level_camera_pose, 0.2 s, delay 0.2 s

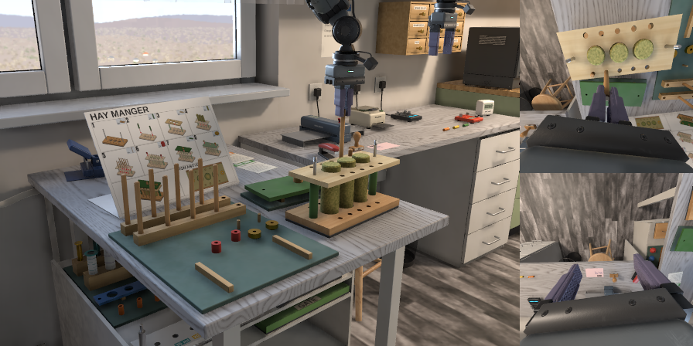R 604 101 1666, 0 100 0, -71 0 -71, 94. L 222 234 1283, 0 100 0, -91 0 -41, 11. Base. Camera 1253, 0 30 95, 100 0 0
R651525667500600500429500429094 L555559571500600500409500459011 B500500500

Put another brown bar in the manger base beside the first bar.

L556574571500600500409500459000
